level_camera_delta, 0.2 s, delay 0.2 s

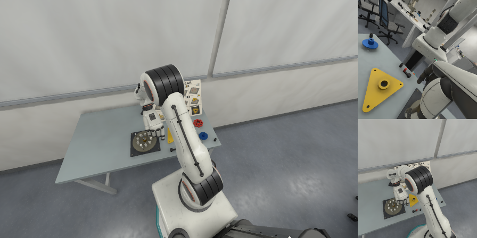R -135 709 456, 1 100 -5, 46 -5 -89, 58, tips 21 10 177, 21 118 178, 9 62 105, -14 57 94, -30 55 84. Camera 804, 0 77 64, 100 0 0

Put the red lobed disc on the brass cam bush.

R587510547502523499476t501516488i502483479m500500500r500500500l501500500
